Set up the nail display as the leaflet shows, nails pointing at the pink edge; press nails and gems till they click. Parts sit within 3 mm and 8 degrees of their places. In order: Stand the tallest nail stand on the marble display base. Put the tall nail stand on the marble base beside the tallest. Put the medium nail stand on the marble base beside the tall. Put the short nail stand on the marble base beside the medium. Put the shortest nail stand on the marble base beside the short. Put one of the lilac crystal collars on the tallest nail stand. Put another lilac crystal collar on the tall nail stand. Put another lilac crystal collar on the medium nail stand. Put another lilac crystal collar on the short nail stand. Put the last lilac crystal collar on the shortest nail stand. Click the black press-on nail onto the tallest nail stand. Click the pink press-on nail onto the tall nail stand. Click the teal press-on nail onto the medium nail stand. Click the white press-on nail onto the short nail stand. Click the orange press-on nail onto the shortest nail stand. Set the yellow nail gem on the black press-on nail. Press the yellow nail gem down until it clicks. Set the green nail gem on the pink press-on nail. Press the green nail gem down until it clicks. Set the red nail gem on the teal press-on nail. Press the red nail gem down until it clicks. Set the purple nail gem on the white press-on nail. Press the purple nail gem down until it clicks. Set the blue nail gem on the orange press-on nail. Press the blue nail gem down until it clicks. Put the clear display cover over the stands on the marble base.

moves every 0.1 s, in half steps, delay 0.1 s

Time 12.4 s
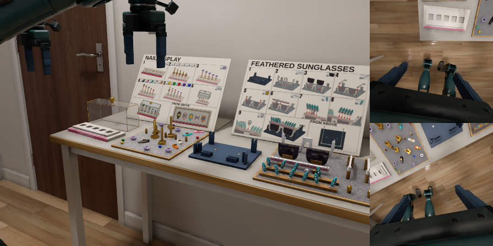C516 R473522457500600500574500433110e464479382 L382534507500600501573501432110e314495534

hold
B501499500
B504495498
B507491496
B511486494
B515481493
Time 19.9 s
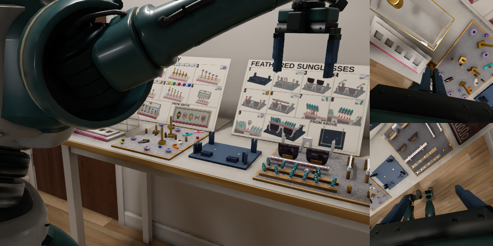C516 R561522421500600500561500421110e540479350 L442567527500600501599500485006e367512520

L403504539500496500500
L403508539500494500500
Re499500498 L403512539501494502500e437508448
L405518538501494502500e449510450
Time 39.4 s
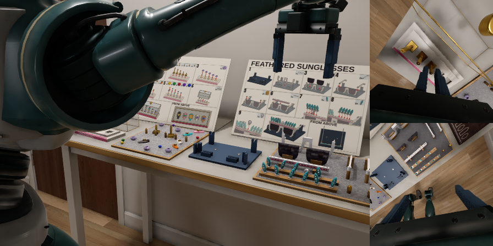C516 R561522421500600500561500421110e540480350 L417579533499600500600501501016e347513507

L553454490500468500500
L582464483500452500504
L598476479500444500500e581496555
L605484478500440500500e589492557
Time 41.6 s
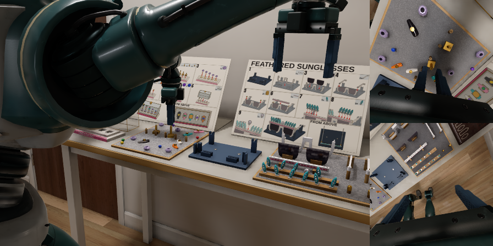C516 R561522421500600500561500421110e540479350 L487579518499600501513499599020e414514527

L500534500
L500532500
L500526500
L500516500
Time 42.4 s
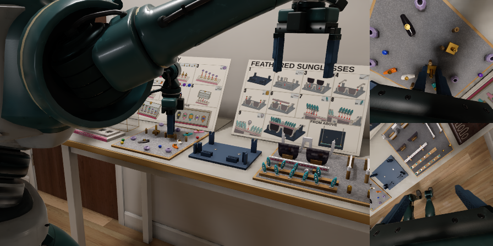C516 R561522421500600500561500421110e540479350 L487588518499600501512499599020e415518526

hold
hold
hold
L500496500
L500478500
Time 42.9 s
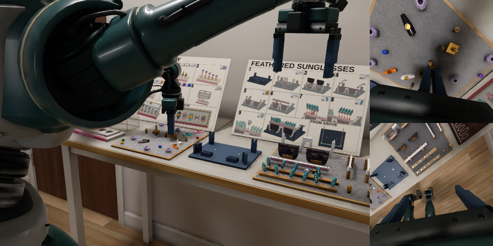C516 R561522421500600500561500421110e540479350 L487588518499600501512499599006e415518526

L496460500
L482450502500492500500
L464450507500482500500
L434460512500468500500
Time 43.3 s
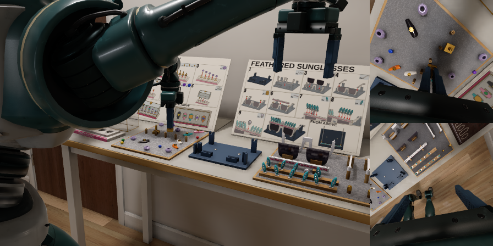C516 R561522421500600500561500421110e540479350 L486581518499600501510499599006e412515527

L409472514500454500500
L395482515500448500500
L394488516500446500500
L392496517498446501500
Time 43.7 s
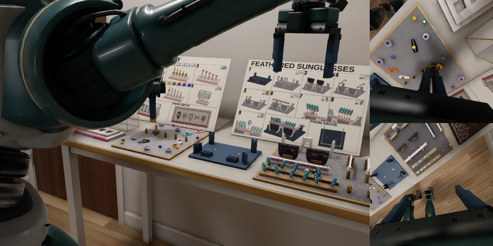C516 R561522421500600500561500421110e540479350 L471575521500600501485499599006e394513528

L391500516498446501500
L391506516498448501500
L395512515500448500500
L397522517501448502500
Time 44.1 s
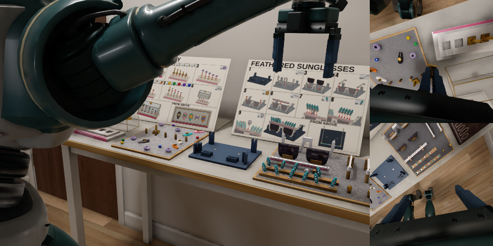C516 R561522421500600500561500421110e540479350 L446574525500600501444500583006e371513522

L405530516499454503500
L433534510498466501500
L458534506500480500500
L481522503500492500500
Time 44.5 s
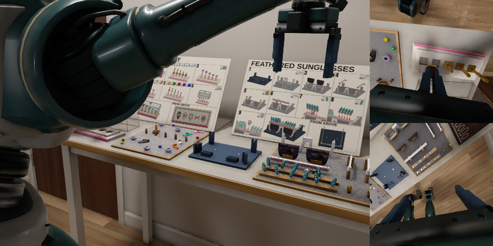C516 R561522421500600500561500421110e540479350 L426580528500600500420500560006e354512513

L494508502
hold
hold
L502506499500498500500
L503512501500496500500
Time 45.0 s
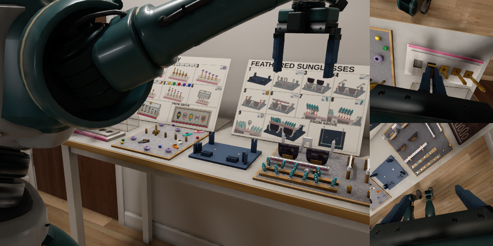C516 R561522421500600500561500421110e540479350 L424583528500600500418500557006e352512511

L501516502
L500516500
L500514500
L500512500
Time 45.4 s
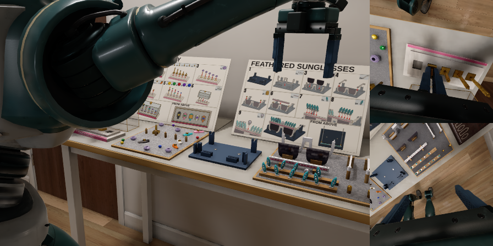C516 R561522421500600500561500421110e540479350 L424586528500600500417500555006e353512512

L500508500
hold
hold
L500502500500500500510
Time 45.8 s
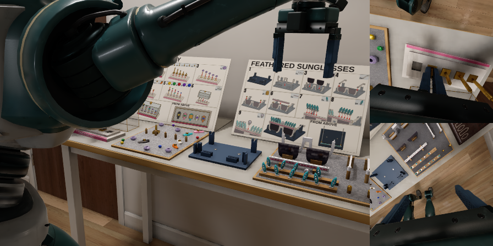C516 R561522421500600500561500421110e540479350 L424587528499600500417499555006e353513512

hold
hold
hold
L500488500
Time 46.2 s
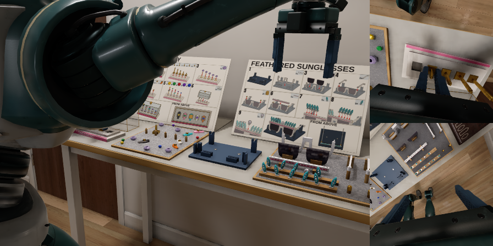C516 R561522421500600500561500421110e540479350 L424588528499600500417499556016e353513512

L500468500
L504454500
L514450500
L539454501500496500500
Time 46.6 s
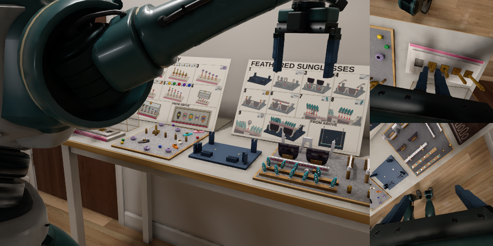C516 R561522421500600500561500421110e540479350 L425581528500600500417500555016e353512512

L569466500500494500500
L594480501500494500503
Re500500500 L603492500500492500500e597496551
L607500500500492500500
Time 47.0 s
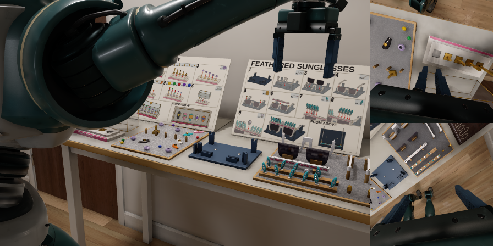C516 R561522421500600500561500421110e540479350 L441574528500600500415500552019e363513518

L605504501500492500500
L602514499500492500500
L600520500502492499500
L584526501
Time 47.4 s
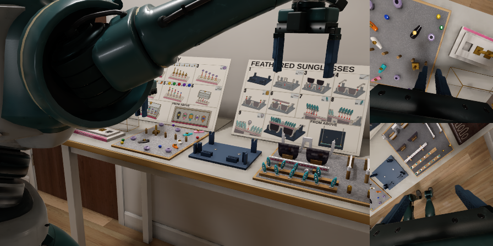C516 R561522421500600500561500421110e540479350 L463576528499600500412499547019e386512526

L558530501500496500500
L529526500
L510512501
L501504502501500497500
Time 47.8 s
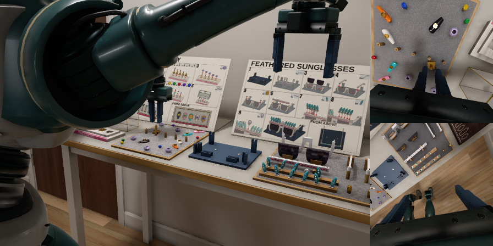C516 R561522421500600500561500421110e540479350 L473581528499600501410499544019e399515528

L500500500
hold
L500510500
L500530500
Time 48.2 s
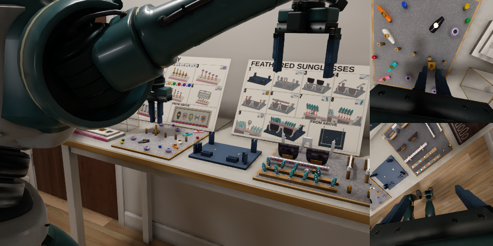C516 R561522421500600500561500421110e540479350 L474581528500600501410500544019e399515528

L499536498
L500526500
L500514500
L500508500
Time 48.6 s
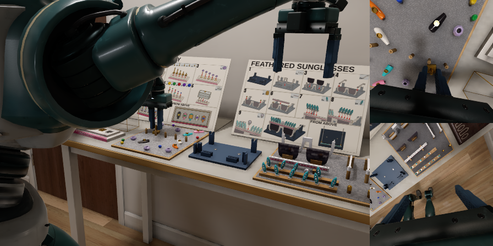C516 R561522421500600500561500421110e540479350 L473588528500600501410499544019e400517528

hold
hold
L500500500500500500480
hold
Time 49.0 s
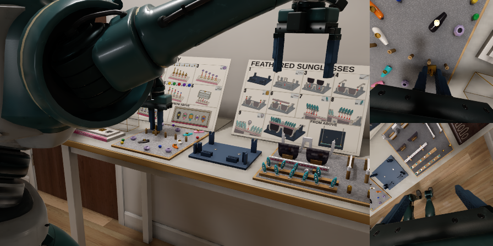C516 R561522421500600500561500421110e540479350 L473588528500600501410499544019e400518528

hold
hold
L500496500
L500480500
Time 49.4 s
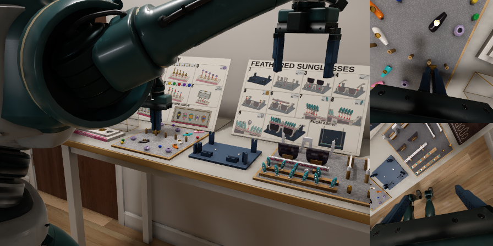C516 R561522421500600500561500421110e540479350 L473588528500600501410499544006e400518528

L497460499
L482454498500504500500
L462458496500508500500e460476500
L431468492500514500500
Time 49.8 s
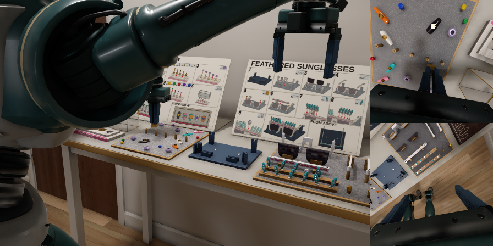C516 R561522421500600500561500421110e540479350 L471581528500600501411499546006e397515528

L406480487500520500500
L394492487498524501500
L394500487499524503500
L396512486499524503500
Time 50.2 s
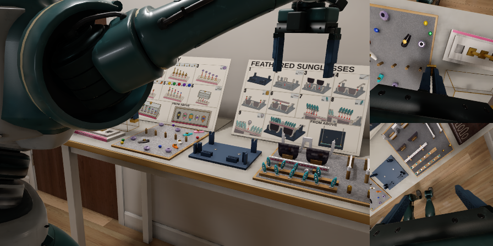C516 R561522421500600500561500421110e540479350 L451577525500600501419500559006e379513525

L403520486500522500500
L427526490500516500500
L453528494498510501500
L480520499
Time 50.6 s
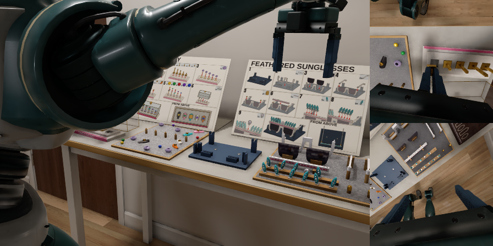C516 R561522421500600500561500421110e540479350 L433581523500600501428499569006e360513517

L493508500
hold
hold
L502504499
